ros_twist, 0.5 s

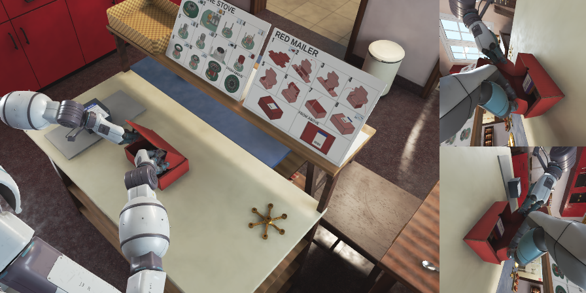R 603 -98 139, 77 -3 -64, 7 100 4, 0, tips 22 45 153, 25 62 154, 9 56 79. L 611 96 138, 76 2 -65, -7 100 -5, 0, tips 22 -49 152, 29 -67 154, 6 -67 153. Base. Camera 85 -883 1302, 47 45 -76, 69 -73 0

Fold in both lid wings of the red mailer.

right_twist: {linear: {x: -0.030, y: -0.007, z: -0.067}, angular: {x: -0.20, y: -0.50, z: 0.07}}
right_gripper: {position: 0.000}
right_thumb: {thumb_x: -0.017, thumb_y: -0.042, thumb_z: 0.016}
right_index: {index_x: -0.005, index_y: 0.030, index_z: 0.011}
right_middle: {middle_x: 0.000, middle_y: 0.000, middle_z: 0.000}
left_twist: {linear: {x: -0.031, y: 0.006, z: -0.069}, angular: {x: 0.17, y: -0.52, z: -0.06}}
left_gripper: {position: 0.000}
left_thumb: {thumb_x: -0.002, thumb_y: 0.032, thumb_z: 0.011}
left_index: {index_x: 0.000, index_y: -0.025, index_z: 0.009}
left_middle: {middle_x: -0.001, middle_y: -0.004, middle_z: 0.002}
cmd_vel: {linear: {x: 0.000, y: 0.000}, angular: {z: 0.000}}
